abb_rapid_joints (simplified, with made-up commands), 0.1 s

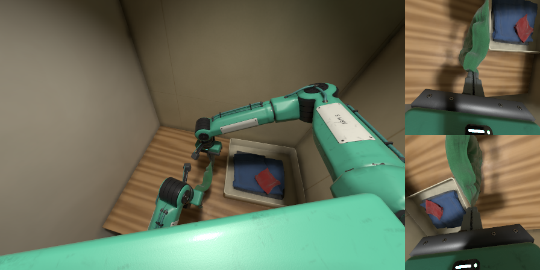R joints 79 25 -112 100 78 -78 -70, 491 -114 241, -10 -18 -98, 50 84 -20, 2. L joints -13 -3 -36 127 0 -99 5, 323 -17 239, 16 -31 -94, -48 -85 20, 2. Torso joints 917. Base. Head -9 52. Camera 129 -12 901, 61 -9 -79, -15 -99 0
T_ROB_R: MoveAbsJ [79.0,25.4,-111.6,100.2,78.0,-77.6,-70.3], v10, fine, tool0;
T_ROB_R: g_MoveTo 2.3;
T_ROB_L: MoveAbsJ [-13.5,-2.9,-35.6,126.8,0.0,-99.1,5.1], v10, fine, tool0;
T_ROB_L: g_MoveTo 1.7;
Set_torso [916.7];
Set_base [0.0,0.0,0.0];
Set_head [-8.6,51.7];

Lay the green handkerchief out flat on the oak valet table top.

T_ROB_R: MoveAbsJ [79.5,25.6,-111.5,100.7,78.4,-78.0,-70.2], v150, fine, tool0;
T_ROB_R: g_MoveTo 4.1;
T_ROB_L: MoveAbsJ [-13.3,-3.1,-35.8,127.2,-0.2,-99.9,5.1], v200, fine, tool0;
T_ROB_L: g_MoveTo 3.9;
Set_torso [895.7];
Set_head [-8.5,51.8];
